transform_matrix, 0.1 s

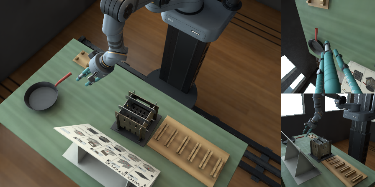R 554 -246 887, 29 -53 -80, -70 45 -55, 42. Base. Camera 970 341 1960, -42 -26 -87, -57 82 3
matrix: -0.653 -0.699 0.291 0.554 -0.720 0.454 -0.525 -0.246 0.236 -0.552 -0.800 0.887; gripper: 0.042
base: 0.000 0.000 0.000

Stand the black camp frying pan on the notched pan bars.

matrix: -0.614 -0.710 0.345 0.561 -0.754 0.399 -0.522 -0.297 0.233 -0.581 -0.780 0.870
